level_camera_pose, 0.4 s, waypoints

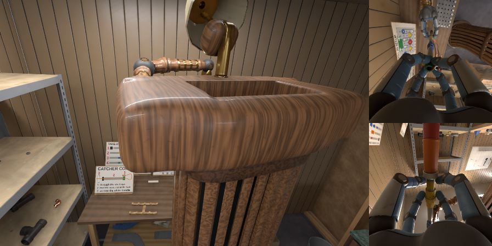R 154 749 1159, -93 0 -36, 26 -71 -66, 44, tips 0 -30 179, 31 0 179, 1 33 180, -34 0 180. L 148 366 1157, -1 100 1, 85 1 -53, 22, tips 0 16 178, 19 5 178, -2 -25 179, -21 -2 177. Base. Camera 1127, 2 39 92, 100 -5 0
R539687540407500464526429434044t500500500i500500500m500500500r500500500 L537592539499600501585501447022t500500500i500500500m500500500r500500500 B500500500

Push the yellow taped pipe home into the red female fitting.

R539687540407500464526429434038t500504499i495500499m500499498r501500498 L537591539499600501585501447007t500483490i477495486m502528484r522502487
